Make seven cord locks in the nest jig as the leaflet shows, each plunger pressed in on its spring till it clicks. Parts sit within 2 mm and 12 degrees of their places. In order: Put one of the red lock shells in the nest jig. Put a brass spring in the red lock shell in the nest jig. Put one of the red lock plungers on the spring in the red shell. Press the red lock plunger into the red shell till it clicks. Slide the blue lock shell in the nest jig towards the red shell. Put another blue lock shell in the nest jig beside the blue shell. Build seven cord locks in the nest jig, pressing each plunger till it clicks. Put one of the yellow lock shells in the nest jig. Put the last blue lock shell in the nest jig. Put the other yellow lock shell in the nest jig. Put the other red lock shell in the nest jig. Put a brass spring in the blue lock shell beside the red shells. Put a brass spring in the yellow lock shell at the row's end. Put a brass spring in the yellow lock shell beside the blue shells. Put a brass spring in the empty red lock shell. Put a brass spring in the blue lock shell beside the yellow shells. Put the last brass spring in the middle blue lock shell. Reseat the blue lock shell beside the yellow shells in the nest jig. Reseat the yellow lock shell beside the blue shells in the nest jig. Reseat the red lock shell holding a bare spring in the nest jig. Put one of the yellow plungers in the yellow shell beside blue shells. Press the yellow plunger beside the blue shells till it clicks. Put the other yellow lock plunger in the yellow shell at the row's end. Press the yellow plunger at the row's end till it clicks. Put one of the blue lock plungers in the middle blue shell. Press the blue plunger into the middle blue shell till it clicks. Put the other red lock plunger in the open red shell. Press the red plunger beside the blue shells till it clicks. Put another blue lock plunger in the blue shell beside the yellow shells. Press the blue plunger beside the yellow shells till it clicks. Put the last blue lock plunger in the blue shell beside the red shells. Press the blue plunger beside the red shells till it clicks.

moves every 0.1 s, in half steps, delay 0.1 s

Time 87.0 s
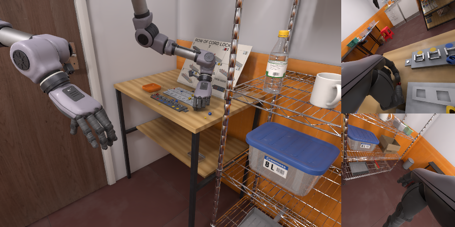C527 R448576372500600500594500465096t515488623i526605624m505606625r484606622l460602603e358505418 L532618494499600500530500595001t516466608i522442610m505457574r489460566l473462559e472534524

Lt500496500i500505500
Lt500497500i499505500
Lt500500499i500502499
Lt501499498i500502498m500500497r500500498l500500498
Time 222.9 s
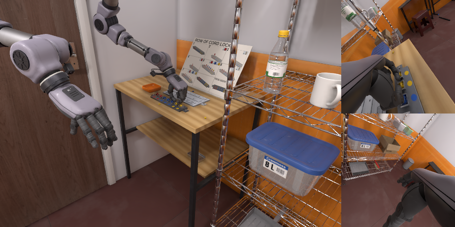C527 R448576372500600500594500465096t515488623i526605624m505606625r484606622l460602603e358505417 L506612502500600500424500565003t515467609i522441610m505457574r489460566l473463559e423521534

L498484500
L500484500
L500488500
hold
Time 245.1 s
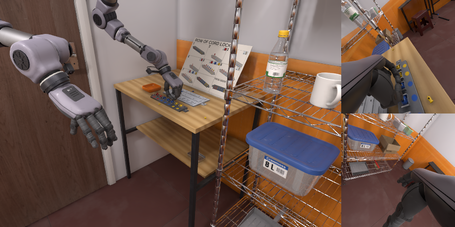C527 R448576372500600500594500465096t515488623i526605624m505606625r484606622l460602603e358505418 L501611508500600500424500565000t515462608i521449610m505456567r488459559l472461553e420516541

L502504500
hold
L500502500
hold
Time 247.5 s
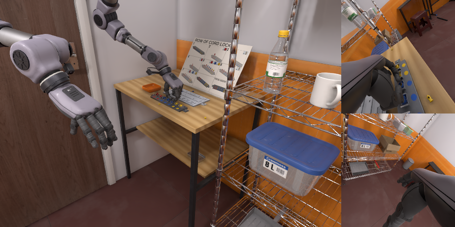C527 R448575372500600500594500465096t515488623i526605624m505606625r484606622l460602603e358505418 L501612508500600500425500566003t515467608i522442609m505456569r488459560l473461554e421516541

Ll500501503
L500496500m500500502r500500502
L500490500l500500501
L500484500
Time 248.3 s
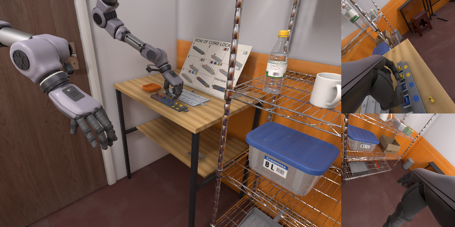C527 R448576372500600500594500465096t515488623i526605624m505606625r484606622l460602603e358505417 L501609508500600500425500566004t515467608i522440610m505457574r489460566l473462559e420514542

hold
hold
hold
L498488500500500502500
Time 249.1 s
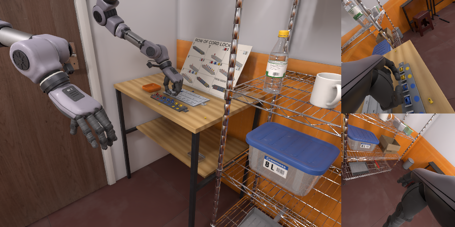C527 R448576372500600500594500465096t515488623i526605624m505606625r484606622l460602603e358505417 L500604509490599496419494558004t515467608i522440610m505457574r489460566l473462559e421511547

L489490514493454539500
L489492516493448539500
L489494516495446540500
L488496518497448536500
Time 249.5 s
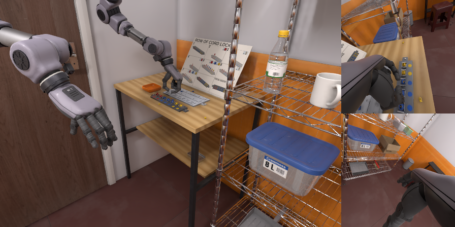C527 R448575372500600500594500465096t515488623i526605624m505606625r484606622l460602603e358505417 L497602512469594485409475532004t515467608i522440610m505457574r489460566l473462559e423510550

L487498516500446535500
L485498517502444533500
L485500517504442533500
L487500516507444530500
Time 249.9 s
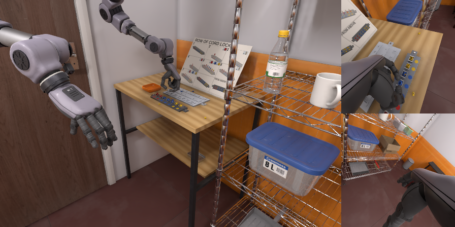C527 R448576372500600500594500465096t515488623i526605624m505606625r484606622l460602603e358505417 L494601515456585470412452496004t515467608i522440610m505457574r489460566l473462559e426509553

L485500515507444528500
L483500515509442526500
L483500517514442525500
L485500515516442523500
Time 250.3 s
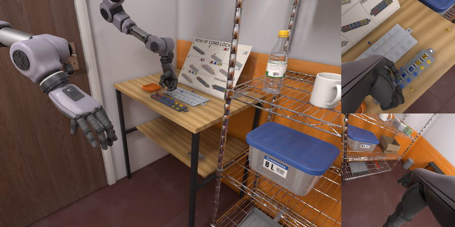C527 R448576372500600500594500465096t515488623i526605624m505606625r484606622l460602603e358505417 L490601518455578456433438459004t515467608i522440610m505457574r489460566l473462559e427509554

L483502513516442521500
L483502515519440520500
L481500513519442518500
L483500513521442516500
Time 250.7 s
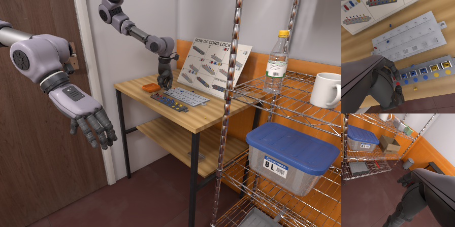C527 R448576372500600500594500465096t515488623i526605624m505606625r484606622l460602603e358505418 L487601521464578448467437429004t515467608i522440610m505457574r489460566l473462559e425510552

L481502513524442515500
L482502511526442513500
L482502511528442511500
L482504511531444510500
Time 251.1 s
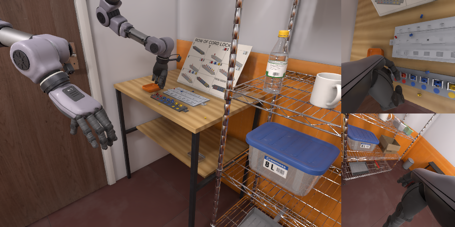C527 R448576372500600500594500465096t515488623i526605624m505606625r484606622l460602603e358505418 L484601523478584450506450414004t515467608i522440610m505457574r489460566l473462559e423513547

L482504509531444508500
L482506507533444506500
L482506509535448507500
L484508507536448505500
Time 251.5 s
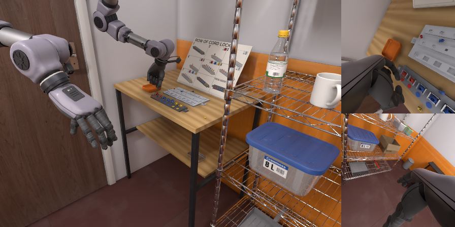C527 R448576372500600500594500465096t515488623i526605624m505606625r484606622l460602603e358505418 L481603526492593464544471415004t515467608i522440610m505457574r489460566l473462559e422518538

L484510507538448503500
L485512505536452501500
L487514504533458500500
L489518504527468499500
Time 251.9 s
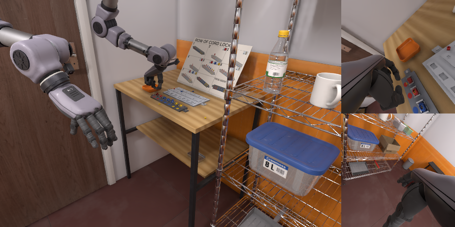C527 R448575371500600500594500465096t515488623i526605624m505606625r484606622l460602603e358505418 L477605528499600491575494434004t515467608i522440610m505457574r489460566l473462559e423525526

L493518503520478500500
L496514501512488500500
L500508502
L500504502
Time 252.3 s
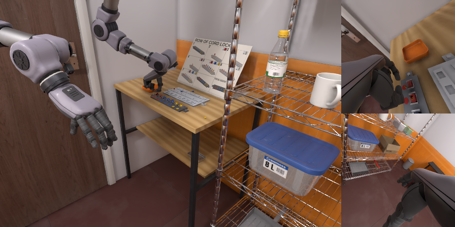C527 R448575371500600500594500465096t515488623i526605624m505606625r484606622l460602603e358505418 L477608529500600500581500442004t515467608i522440610m505457574r489460566l473462559e424527522

hold
hold
hold
L500506500
L500512500
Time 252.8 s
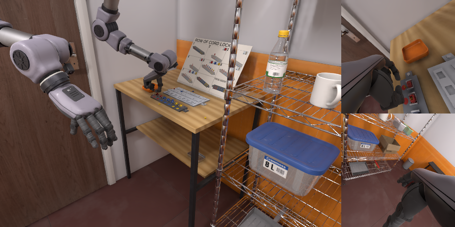C527 R448576372500600500594500465096t515488623i526605624m505606625r484606622l460602603e358505418 L477609529500600500581500442004t515467608i522440610m505457574r489460566l473462559e424527522

L502516498
L502516500
L500514500
L500510500
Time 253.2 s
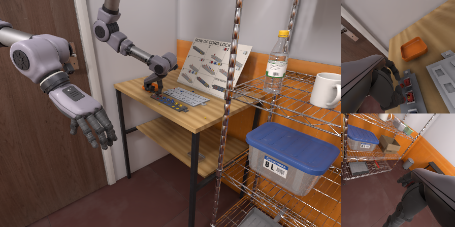C527 R448576372500600500594500465096t515488623i526605624m505606625r484606622l460602603e358505418 L477612529500600500581500442004t515467608i522440610m505457574r489460566l473462559e426528521

L500508500
L500506500
hold
hold
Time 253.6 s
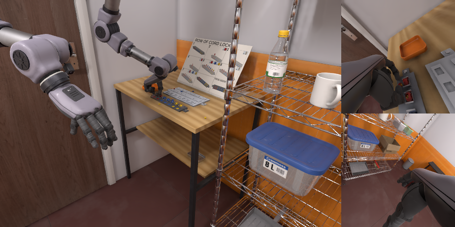C527 R448576372500600500594500465096t515488623i526605624m505606625r484606622l460602603e358505418 L477613529500600500581500442004t515467608i522440610m505457574r489460566l473462559e426528521

hold
L500502500
L500506500
L500506500
L500504500
hold
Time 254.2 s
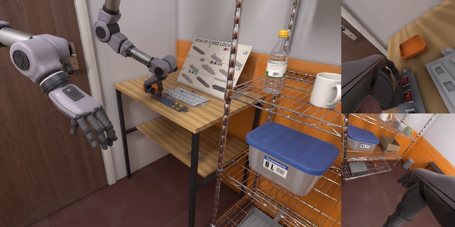C527 R448576372500600500594500465096t515488623i526605624m505606625r484606622l460602603e358505418 L477614529500600500581500442004t515467608i522440610m505457574r489460566l473462559e427529520

hold
Lt500498500i500502500
Lt500495500i499505500
hold
Lt500496500i500505500
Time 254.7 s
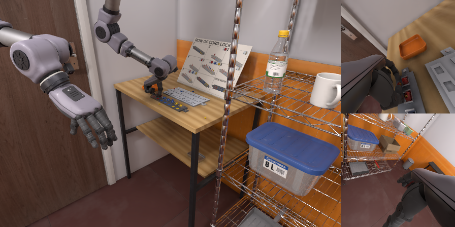C527 R448576372500600500594500465096t515488623i526605624m505606625r484606622l460602603e358505418 L477615529500600500581500442001t515466608i522442610m505457574r489460566l473462559e427529520

Lt500497500i499505500
Lt500497500i500505500
Lt500497500
Lt500500499i500501499
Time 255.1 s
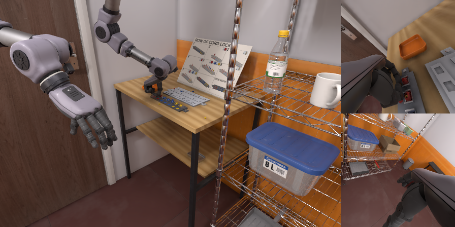C527 R448576372500600500594500465096t515488623i526605624m505606625r484606622l460602603e358505418 L477615529500600500581500442000t515462609i521448610m505457574r489460566l473462559e427529520

Lt501497497i500503497m500500498r500500498l500500499
Lm500500497r500500497l500500497
Lt501496498m500500497
Li500503499m500500497r500500497
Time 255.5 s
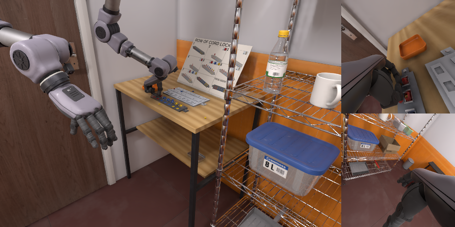C527 R448576372500600500594500465096t515488623i526605624m505606625r484606622l460602603e358505417 L477614529500600500581500442000t515462608i521449609m505456572r489460564l473462558e427529520

L500494500m500500497r500500497l500500498
L500484500m500500497
L500472500
L500462500m500500498r500499499l500499499
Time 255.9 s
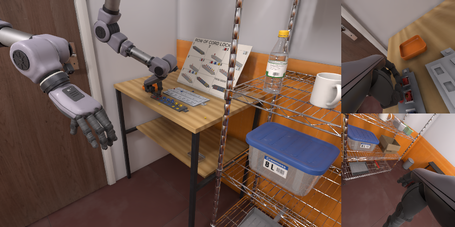C527 R448576372500600500594500465096t515488623i526605624m505606625r484606622l460602603e358505417 L477613529500600500581500442000t515462608i521449610m505456568r489460560l473462555e426528521

L500462500
L500466500
L500480500
hold
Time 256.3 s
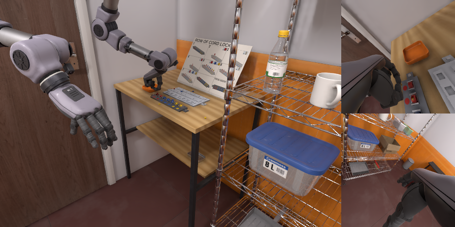C527 R448576372500600500594500465096t515488623i526605624m505606625r484606622l460602603e358505417 L477605529500600500581500442000t515462608i521449610m505456567r488459560l473461554e424527523

hold
hold
B499498495
B497493482
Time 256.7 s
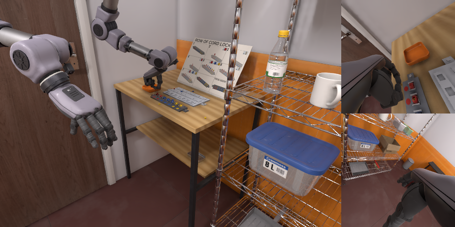C527 R448576372500600500594500465096t515488623i526605624m505606625r484606622l460602603e358505417 L477605529500600500581500442000t515462608i521449610m505456567r488459560l473461554e424526523

L498500500 B493485464
B489478447
B487474439
B487474438
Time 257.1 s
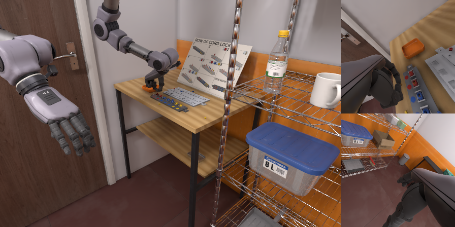C527 R434575365500600500589500455096t515488623i526605624m505606625r484606622l460602603e351505420 L480605519500600500574500433000t515462608i521449610m505456567r488459560l473461554e426526520

B489478445
B491483457
B495491476
hold
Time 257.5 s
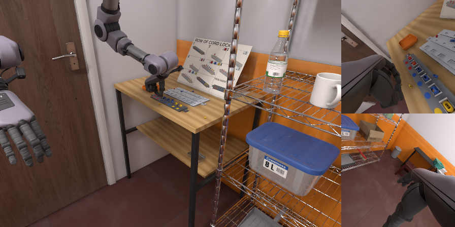C527 R414575359500600500582500442096t515488623i526605624m505606625r484606622l460602603e340505426 L482605504500600500563500423000t515462608i521449610m505456567r488459560l473461554e429526513

hold
hold
L498500500498498500500
hold
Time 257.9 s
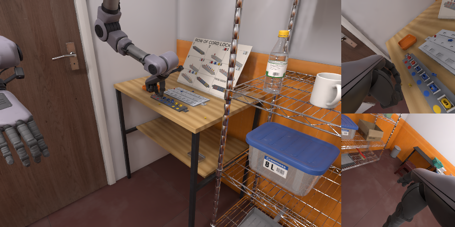C527 R414576360500600500582500442096t515488623i526605624m505606625r484606622l460602603e339505427 L483605504500600500563500423000t515462608i521449610m505456567r488459560l473461554e430526512

L500500500500500500500
hold
hold
hold
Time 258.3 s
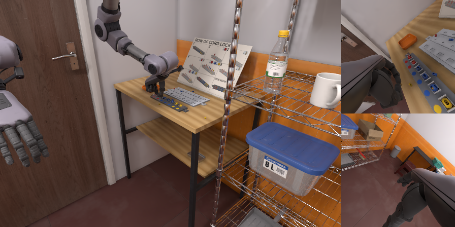C527 R414576360500600500582500442096t515488623i526605624m505606625r484606622l460602603e339505427 L482605504500600500563500423000t515462608i521449610m505456567r488459560l473461554e430526513

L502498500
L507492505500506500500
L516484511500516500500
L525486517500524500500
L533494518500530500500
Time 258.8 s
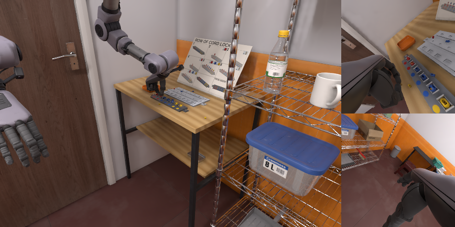C527 R414576360500600500582500442096t515488623i526605624m505606625r484606622l460602603e339505427 L485602506500600500558500418000t515462608i521449610m505456567r488459560l473461554e430525514

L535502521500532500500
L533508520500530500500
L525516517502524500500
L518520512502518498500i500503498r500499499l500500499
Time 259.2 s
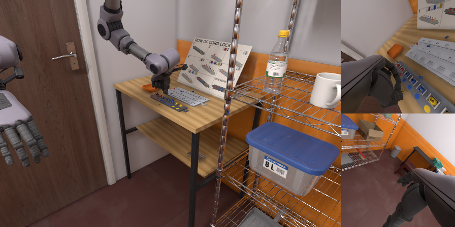C527 R414576360500600500582500442096t515488623i526605624m505606625r484606622l460602603e339505427 L491603509500600499541500409000t516460608i521450609m505456567r488459560l473461554e432525516

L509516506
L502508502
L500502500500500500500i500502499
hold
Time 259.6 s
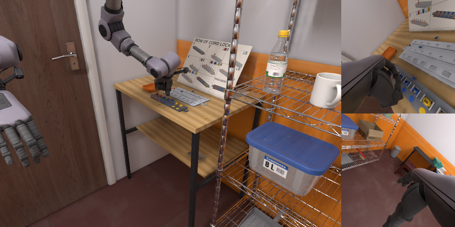C527 R414576360500600500582500442096t515488623i526605624m505606625r484606622l460602603e339505427 L493606511500600500534500406000t516460608i521450609m505456567r488458559l473461553e433526516

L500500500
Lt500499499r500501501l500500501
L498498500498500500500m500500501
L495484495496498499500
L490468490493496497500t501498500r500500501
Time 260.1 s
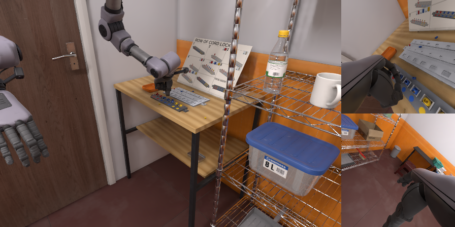C527 R414576360500600500582500442096t515488623i526605624m505606625r484606622l460602603e339505427 L493606511500600499534499406000t515461607i521450609m505456567r488459559l473461554e432525516

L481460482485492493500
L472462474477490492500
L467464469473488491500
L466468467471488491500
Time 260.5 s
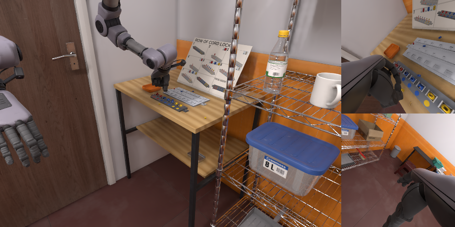C527 R414576360500600500582500442096t515488623i526605624m505606625r484606622l460602603e339505427 L490599507505599490538489408000t516461608i521450609m505456567r488459560l473461554e428521521

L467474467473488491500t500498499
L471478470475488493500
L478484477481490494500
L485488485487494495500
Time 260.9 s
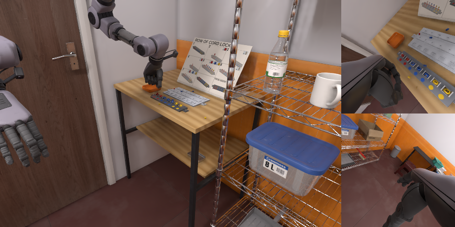C527 R414576360500600500582500442096t515488623i526605624m505606625r484606622l460602603e339505427 L483593500512595473545470416000t515461608i521450609m505456567r488459560l473461554e420513525

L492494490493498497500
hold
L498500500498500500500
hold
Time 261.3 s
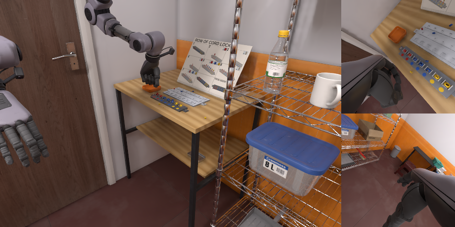C527 R414576360500600500582500442096t515488623i526605624m505606625r484606622l460602603e339505427 L481591497516593467546464419000t515460608i521450609m505456567r488459560l473461554e417510526

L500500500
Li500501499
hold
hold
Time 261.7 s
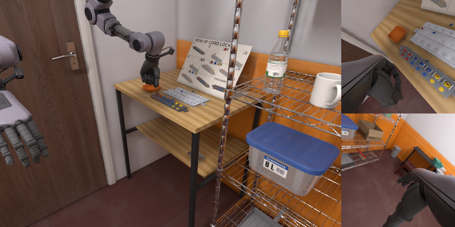C527 R414576360500600500582500442096t515488623i526605624m505606625r484606622l460602603e339505427 L481591497516593466546463419000t515460608i521450609m505456567r488459560l473461554e417510527

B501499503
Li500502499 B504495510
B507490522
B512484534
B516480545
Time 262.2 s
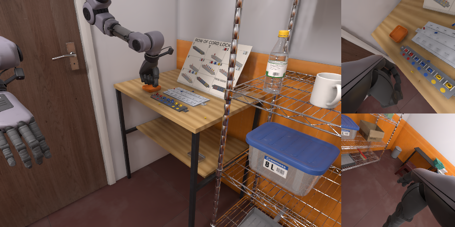C527 R416576357500600500583500445096t515488623i526605624m505606625r484606622l460602603e339505423 L479591497517593467548463421000t515460608i521450609m505456567r488459560l473461554e414510524

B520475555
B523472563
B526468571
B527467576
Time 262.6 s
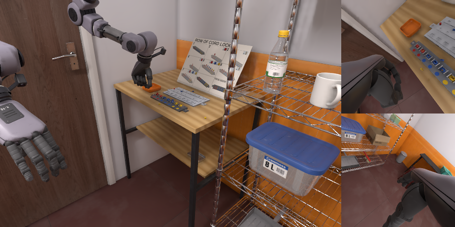C527 R430576345500600500591500458096t515488623i526605624m505606625r484606622l460602603e344505398 L471591493521593470560463429000t515460608i521450609m505456567r488459560l473461554e402510510

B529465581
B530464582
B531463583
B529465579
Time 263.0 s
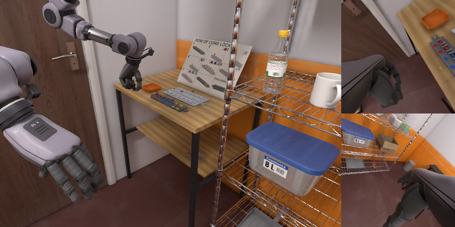C527 R453576332500600500598500480096t515488623i526605624m505606625r484606622l460602603e357505364 L459591485528593475574463444000t515460608i521450609m505456567r488459560l473461554e389510486

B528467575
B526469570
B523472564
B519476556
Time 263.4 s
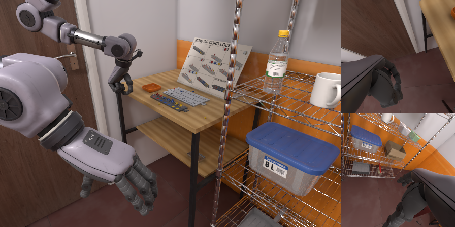C527 R478576323500600500600500502096t515488623i526605624m505606625r484606622l460602603e378505334 L451591474533593482585463462000t515460608i521450609m505456567r488459560l473461554e381510460

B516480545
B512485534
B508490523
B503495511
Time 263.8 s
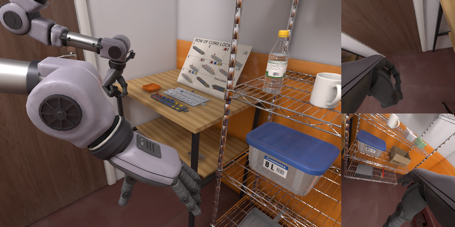C527 R495575321500600500599500515096t515488623i526605624m505606625r484606622l460602603e393505318 L447591467535593487589463474000t515460608i521450609m505456567r488459560l473461554e380510443

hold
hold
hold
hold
